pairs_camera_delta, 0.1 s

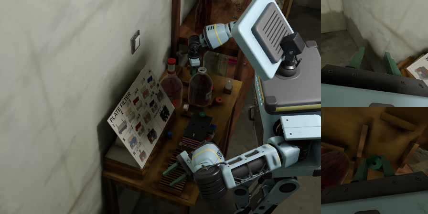R 188 -201 2281, 2 71 71, -15 -70 70, 33. L 37 296 1619, -82 57 -4, -47 -62 63, 50. Base. Camera 1544, 0 -71 -71

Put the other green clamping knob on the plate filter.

R: position x=-14 y=-8 z=-28 rotation rx=-0.2 ry=-1.6 rz=-4.1 grip=-6 | L: position x=+0 y=+0 z=+0 | base forward=+0 left=+0 turn_left=+0.0
